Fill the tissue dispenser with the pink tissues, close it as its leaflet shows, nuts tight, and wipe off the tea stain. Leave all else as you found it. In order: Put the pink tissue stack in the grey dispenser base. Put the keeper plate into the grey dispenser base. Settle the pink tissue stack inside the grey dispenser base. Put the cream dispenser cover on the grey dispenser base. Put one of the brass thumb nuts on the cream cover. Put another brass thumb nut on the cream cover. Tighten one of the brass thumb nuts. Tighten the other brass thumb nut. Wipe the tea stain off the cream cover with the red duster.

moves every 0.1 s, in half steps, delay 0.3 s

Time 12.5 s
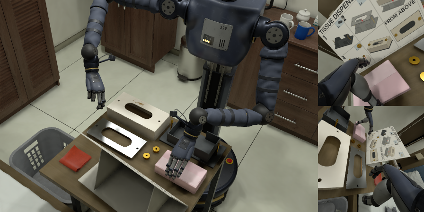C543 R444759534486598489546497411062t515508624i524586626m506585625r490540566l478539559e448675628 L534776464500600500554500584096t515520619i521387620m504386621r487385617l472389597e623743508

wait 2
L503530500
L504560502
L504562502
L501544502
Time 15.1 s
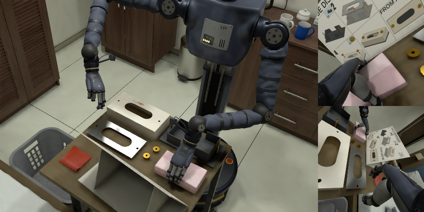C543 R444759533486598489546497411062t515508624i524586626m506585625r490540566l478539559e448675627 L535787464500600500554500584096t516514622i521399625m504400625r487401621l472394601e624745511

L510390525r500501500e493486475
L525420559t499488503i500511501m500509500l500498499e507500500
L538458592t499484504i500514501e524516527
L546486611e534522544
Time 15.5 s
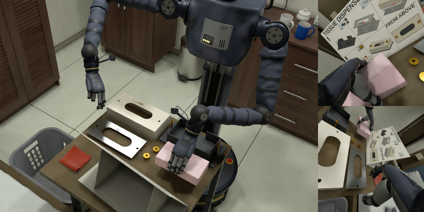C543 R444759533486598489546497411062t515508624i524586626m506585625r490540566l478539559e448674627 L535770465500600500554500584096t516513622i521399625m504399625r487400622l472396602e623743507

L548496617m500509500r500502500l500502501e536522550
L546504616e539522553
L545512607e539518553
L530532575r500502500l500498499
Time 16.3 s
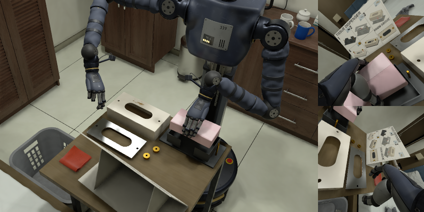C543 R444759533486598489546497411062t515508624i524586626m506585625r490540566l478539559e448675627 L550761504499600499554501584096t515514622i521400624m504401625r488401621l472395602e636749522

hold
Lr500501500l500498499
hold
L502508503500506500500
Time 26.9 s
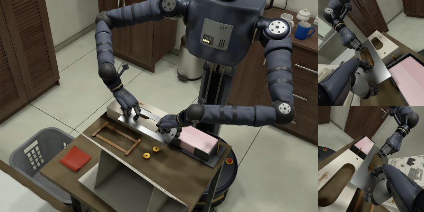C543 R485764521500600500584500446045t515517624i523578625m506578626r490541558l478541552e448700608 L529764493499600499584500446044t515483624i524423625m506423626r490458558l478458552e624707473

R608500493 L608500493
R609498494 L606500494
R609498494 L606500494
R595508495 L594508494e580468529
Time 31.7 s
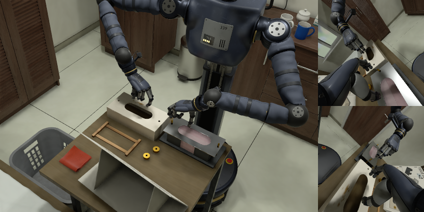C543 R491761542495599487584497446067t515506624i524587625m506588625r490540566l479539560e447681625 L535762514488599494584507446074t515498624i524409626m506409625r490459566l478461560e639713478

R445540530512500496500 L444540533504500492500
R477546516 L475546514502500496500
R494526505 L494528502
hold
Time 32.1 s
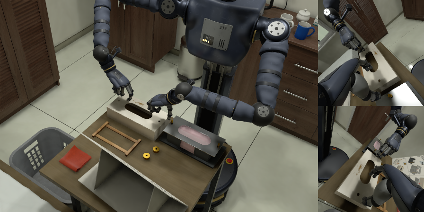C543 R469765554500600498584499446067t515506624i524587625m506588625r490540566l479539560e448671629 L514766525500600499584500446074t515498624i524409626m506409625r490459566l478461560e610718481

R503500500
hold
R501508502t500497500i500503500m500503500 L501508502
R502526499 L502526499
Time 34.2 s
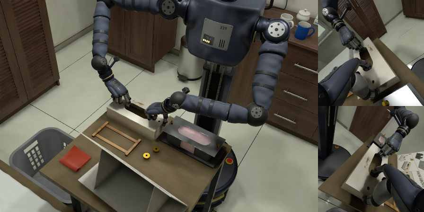C543 R468778555500600500584500446060t515509625i524583626m506584626r490540565l478539559e448681626 L513778526501600500584499446058t515489625i524416626m506416625r490459563l479461557e607723486

R500470500l500500498 L500470500t501489499i500506500l500500498e500486487
R502448499i500493499r500500497l500500498 L500448500r500499497l500500498e498476481
R502428499 L503426500
R504408499r500501497l500501498 L504406499501500502500r500499497l500499498
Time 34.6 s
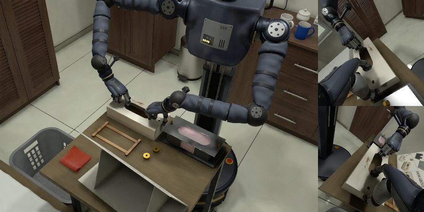C543 R468776555500600500584500446058t515510624i523583626m507583625r490540561l479539555e448680626 L513777526501600500584499446057t515489624i523417625m506418625r490460560l479461554e606723486

R512398496 L511400494
R537414479 L535414480
R565440463500500497500r500501498l500501498 L563438464r500499499l500499499
R585468450 L583468451
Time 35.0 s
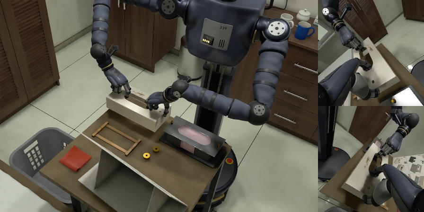C543 R468760554499600500584501446057t515510624i524582625m507583625r490541558l479540553e448670630 L513760526500600500584500446057t515489624i524417625m506418625r490459557l479460552e606716481

R593488444 L592488446
R596498444r499502499 L597500445
R595498447e492594443 L594500445
R595498447e494594434 L594500445
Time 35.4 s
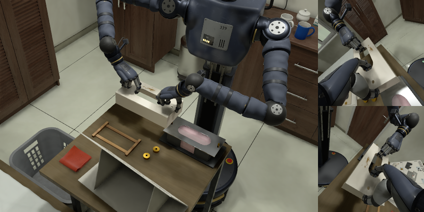C543 R483749547500600500584500446057t515510624i524582625m507582625r490542556l478541551e448669629 L528749518500600500584500446057t515489624i524417625m506418625r490458556l478459551e617710475

R596498444499500498500 L594500445e612466507
R597500445 L595500447
R595500447 L594500445
R595498447 L595502447
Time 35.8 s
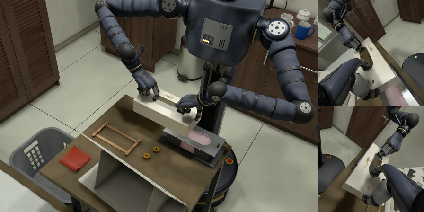C543 R503749535500600500584500446057t515510624i524582625m507582625r490543555l478541551e446689618 L548749506500600500584500446057t515489624i524417625m506418625r490458556l478459551e641706474

R591500448 L591502448
R571518461 L568520460
R543538477 L542538475
R518532491t502512499m499496499 L518532491
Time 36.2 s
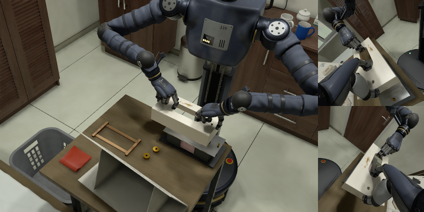C543 R524749524500600500584500446057t515510624i524582625m507582625r490543555l478541551e451709597 L569749495500600500584500446057t515489624i524417625m506418625r490458556l478459551e664698480

hold
hold
hold
R500500500502500499500 L500504500503498500500
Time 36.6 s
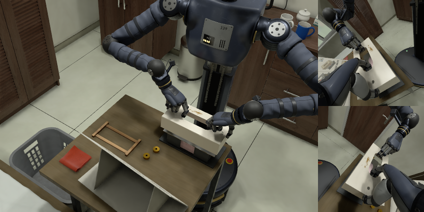C543 R532755519500600500584500446057t515510624i524582625m506582625r490543556l478541551e457718587 L577755490500600500584500446057t515489624i524417625m506418625r490458556l478459551e673696485

R500508500503500498500 L498510501506498501500
R500528500 L498530501
R498548501 L498548501
R501558502 L498558501
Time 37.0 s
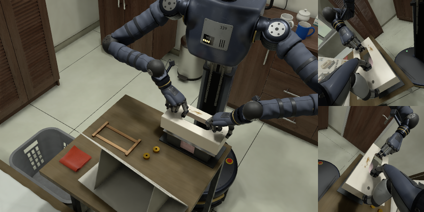C543 R532755519500600501584501446057t515510624i524582625m506582625r490543555l478541551e457718587 L577755491501600501584500446056t515489624i524417625m506418625r490458556l478459551e673696485

R501556502 L501556502
R501546502 L501546502e493512500
R500532500 L500532500
R500520500 L500520500
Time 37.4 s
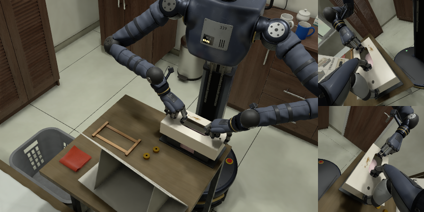C543 R532765519501600502585501447057t515510624i524582625m506582625r490543556l478541551e459721589 L577766491501600502584501446057t515489624i524417625m506418625r490458556l478459551e672700485

R500512500 L500512500
R500510500 L501510502
R500510500 L501510502
R500512500 L500512500
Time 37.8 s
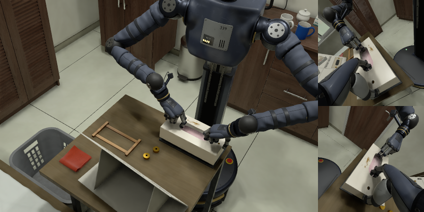C543 R532772519501600502585500447057t515510624i524582625m506582625r490543555l478541551e460723591 L577772491501600502584501446057t515489624i524417625m506418625r490458556l478459551e670702485

R500510500 L500510500
R501506502
L498500501
hold
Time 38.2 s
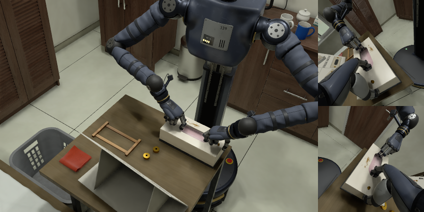C543 R532775519501600502585500447057t515510624i524582625m506582625r490543556l478541551e461724591 L577775491501600502584501446057t515489624i524417625m506418625r490458556l478459551e670703486

R500498500
R500498500500500500500t501509500i500496500m500497500 L500500500500500500500t502491500i500504500m500503500l500499500
Rt500503500i500499500m500499500 Lt501497500i500501500m500501500l500499500
Rt500499500i500501500m500501500 Lt500501500i500499500m500499500l500501500
Rt500498500i500502500m500502500 L501498502t500502500i500498500m500498500l500501500
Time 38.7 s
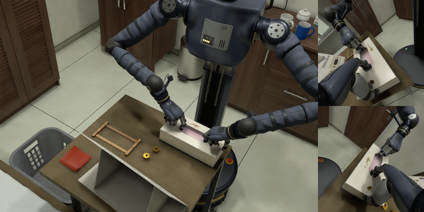C543 R532775519501600502584500447057t515510624i524582625m506582625r490543555l478541551e461724591 L577776491501600502584500446057t515489624i524417625m506418625r490458556l478459551e669704486

Rt500497500i500503500m500503500 L501498502500498500500t500503500i500497500m500497500
R500498500500498500500t500496500i500504500m500504500 Lt500504500i500496500m500496500
R500496500t500496500i500505500m500505500r500498504l500500503 L500496500t500504500i500496500m500494500r500500503l501500501
R500490500500500500500t500498500l500499503 L500486500m500496500r500501504l501501505
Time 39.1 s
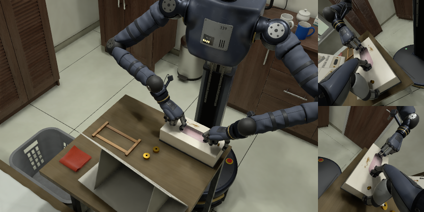C543 R532775519500600502585501447061t515508624i524584625m506584625r490543555l478541551e461724591 L577775491501600502584500446061t515491624i524415626m507416625r490458556l478459551e669704486

R498478501500502500500r500498507l501498506 L497472500500502503500r500500505l501501504
R493462500500504500500r500500504l501499504 L487454500498500504500r500501504l501502504
R483454498496504501500r500500502l500500503 L470442503496498508500r499500504l500501504
R458458495490508503500r500500502l500500502 L439450506489492519500r500500502
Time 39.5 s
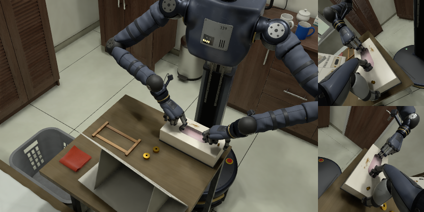C543 R532773519500600502585501447070t515504624i524589625m507589625r490541559l478541554e461724591 L577773491501600502585500447069t515495624i524411626m507411625r490458559l478460554e670703486

R428470492486516505500 L409468510484488525500r500500502l500500503
R411484490484520505500r500500502 L391482513482486526500r500500502
R404494491481520507500r500500502l501500501 L386490512484486525500
R403500489481520507500 L386504510491488515500r500501501
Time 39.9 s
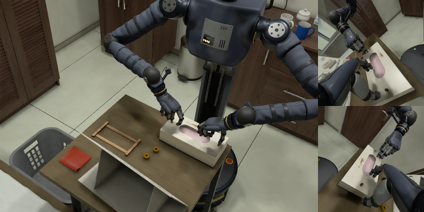C543 R526764518499600497582499443070t515504624i524589625m507589625r490541563l478540558e457719593 L567763491491599496586506450070t515496624i524411626m507411625r490458563l478461558e669702484

R403500489479520506500r500499501 L386520507500488503500
R402500487478520507500 L387536504510486490500r500501501
R402500487479522509500 L387548504515486481500
R405500488481520507500 L392552505516488475500
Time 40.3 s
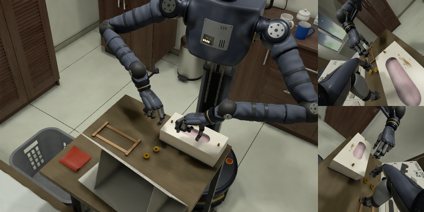C543 R505763515493598484572494431070t515504624i524589625m507589625r490541565l479539559e452710605 L542762492479597486590513457070t515496624i524411626m507411625r490459565l478461560e655712482

R411502490482518506500 L402554505517490477500
R425500492485516507500 L434558503512492483500
R444500493486514505500 L470560500
R471498495 L494540499502498499500
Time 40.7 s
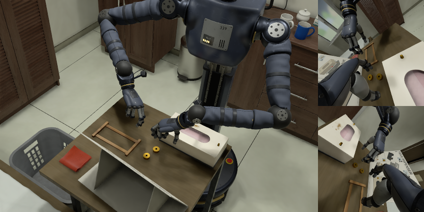C543 R484763511485594470562486423070t515504624i524589625m506589625r490540566l479539559e450701615 L519772493494600496594504467070t515496624i524411626m507410625r490460566l479461560e627720481

hold
R500498500
L500502500
L498504501t500496500i500504500m500504500
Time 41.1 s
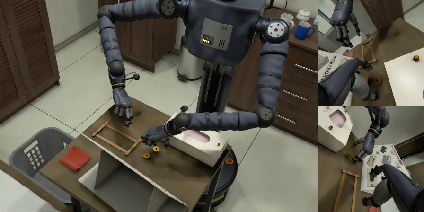C543 R474763510480591465556481419070t515504624i524589625m506589625r490540566l479539559e449698618 L513782494500600500595500470070t515496624i524411626m507410625r490460566l479461560e614723484

L500522500t500488500i500511500m500512500e497500502
L503540500t500488500i500511500m500512500
L502540499t500497500i500501500m500501500
L500532500t501493499i499503499m500503499r500500498l500499498
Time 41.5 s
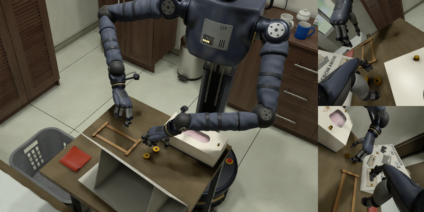C543 R474763510480591465556481419070t515504624i524589625m506589625r490540566l479539559e449698618 L513783494500600500595500470066t515494624i524413626m507413625r490460566l479461560e614723485

L500518500t500502500i500501500m500501500r500501500l500499500
Lt500497500i500504500m500504500r500500499
Lr500500501l501500501
Lt500496500
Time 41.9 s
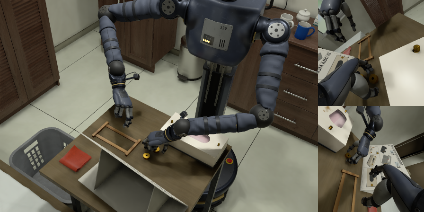C543 R474763510480591465556481419070t515504624i524589625m506589625r490540566l479539559e449698618 L513791493500600500595500470048t515484624i523421625m507421625r490460565l478461559e613725487

Lt500501500
Lt500501500
R500500500 Lt500493500i500508500m500508500
Lt500488500i500512500m500512500
Lt500488500i500512500m500512500
Lt500496500i500506500m500505500
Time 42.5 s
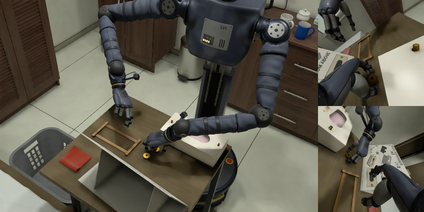C543 R474763510480591465556481419070t515504624i524589625m506589625r490540566l479539559e449698618 L513791493500600500595500470044t515483624i524424625m507424625r490460566l479461560e613725487

Lt500500499i500501500m500501500
Lt501495499i499502499m499502499r500500499l500500499
Lt501490497i499504498m499504498r500500497l500500497
Lt501488497i499505498m500505498
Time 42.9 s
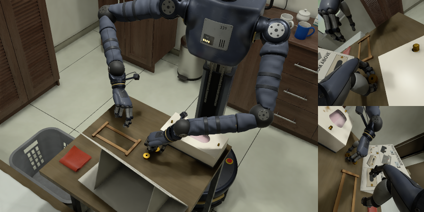C543 R474763510480591465556481419070t515504624i524589625m506589625r490540566l479539559e449698618 L513791493500600500595500470025t515474625i524434626m507434626r490460566l479461560e613725487

L500490500500498500500r500500497l501500497
L500474500500492500500i499507499m500505498r500500497l501499498
L500450500500486500500l501499498
L501428502499480498500r500500497l500500498
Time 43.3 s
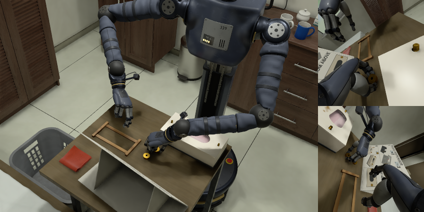C543 R474763510480591465556481419070t515504624i524589625m506589625r490540566l479540559e449698618 L513791493500600500595500470023t515472624i524434625m506435625r490460563l479461557e613725487

L504408502500470500500
L514394499500460500500r500499497l500500498
R508502494502502499500 L540406497500446500500
R521508479508502497500 L576436494500430500500
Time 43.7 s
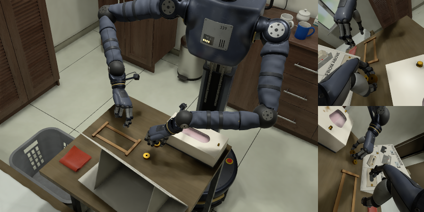C543 R474763510480591465556481419070t515504624i524589625m506589625r490540566l479539559e449698618 L513779494500600500598500482023t515473624i523435626m506435625r490460560l479460554e615724485

R536514465514502492500 L605466492502420499500r499499498l500499498
R547516453517504489500 L615488489502418499500
R554520446519506488500 L618500490500418497500
R556524442520506487500 L618504492500418497500r500498499e569526540
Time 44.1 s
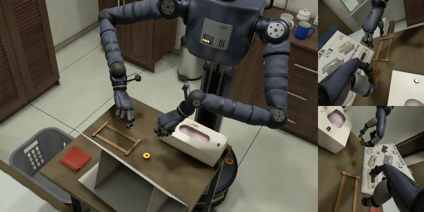C543 R477764507482593468555483418070t515504624i524589625m506589625r490540566l479539559e450701616 L525761493499600500596501526022t515473624i523435626m506435625r490459558l479460553e625724484

R558524440522506486500 L618502492500420497500e563520540
R559524439522506486500 L619502491500420497500e557518542
R559528442520504487500 L619504491500420497500e551516544
R552534450517504487500 L617508491500420497500e546514543
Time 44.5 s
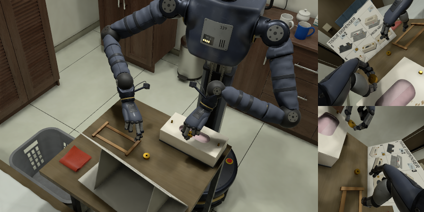C543 R489769496490598483550491414070t515504624i524589625m506589625r490540566l479540559e454714601 L550760491499600500564501577022t515473624i523435626m506435625r490458556l478459551e642730492

R538538463513504490500 L594520494500426497500e527518542
R518542481 L557540499502434496500e502526542
R504534495502500499500 L526542500502454496500
R498518501 L507524502499478496500
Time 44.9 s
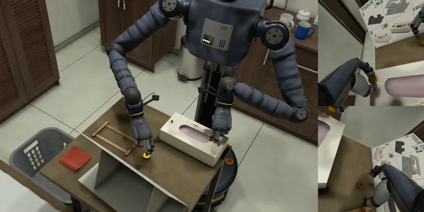C543 R501776485499600498547499412070t515504624i524589625m506589625r490540566l479540559e462724583 L575761489498600500510501599022t515473624i523435626m506435625r490457556l478459551e654733502

Lt500490498l500499500
hold
L501502502502502499500
hold
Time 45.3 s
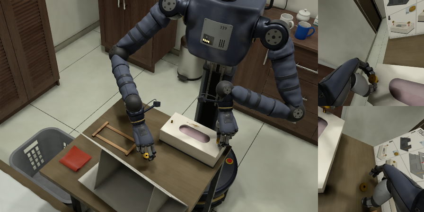C543 R502782484500600500546500411070t515504624i524589625m506589625r490540566l479539559e465726579 L580767489500600499482501598022t515473624i523435626m506435625r490457556l478459551e654737508

L500500500
R500512500t500509500i500491500m500492500
R500534500t500513500i500487500m500488500
R500544500m500489500
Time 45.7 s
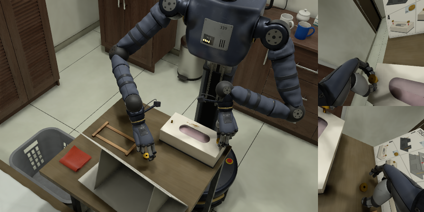C543 R502782484500600500546500411070t515504624i524589625m506589625r490540566l479540559e465726579 L580767489500600500483500599023t514473624i523435626m506435625r490457556l478458551e654737508

R500538500t500504500i500499500m500498500
R501526502i500498500m500497500
Rt500501500m500498500
R500502500t500505500i500495500m500496499r500500499l500500499
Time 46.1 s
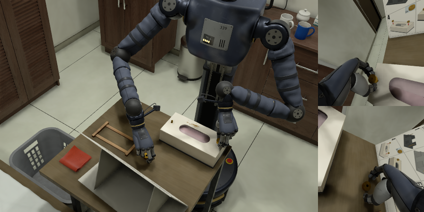C543 R502788484500600500546500411047t515516624i524577625m506578625r490540566l479539559e467728579 L580767489500600500483500599023t514473624i523435626m506435625r490457556l478458551e654737508

Rt500501500i500499500m500499500r500500501l500500501
Rr500500501
Rt500506500i500493500m500492500
Rt500511500i500488500m500488500
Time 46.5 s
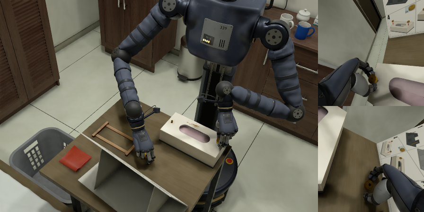C543 R502791484500600500546500411042t515518624i524575625m506576625r490540565l479539559e468729579 L580767489500600500483500599023t514473624i523435626m506435625r490457556l478458551e654737508

Rt500512500i500488500m500488500
Rt500506500i500495500m500495500
Rt500500499m500500499
Rt500505499i499497499m500499499r500500498l500500499
Rt501510497i499495498m500496498r500500497l501500497
